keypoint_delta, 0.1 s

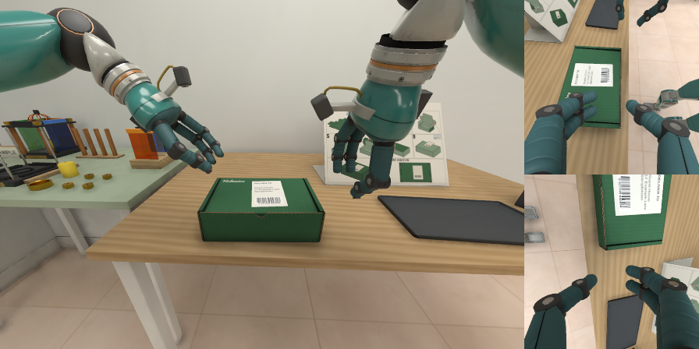R 146 119 262, 3 94 33, 0 -33 94, 40, tips 0 -29 146, 12 28 147, -12 28 147. L -99 104 306, 66 75 1, 0 2 -100, 40, tips 0 29 145, 12 -28 147, -12 -28 147. Base. Head 0 24. Camera 1062, 0 40 92, 100 0 0

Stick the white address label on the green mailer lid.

done
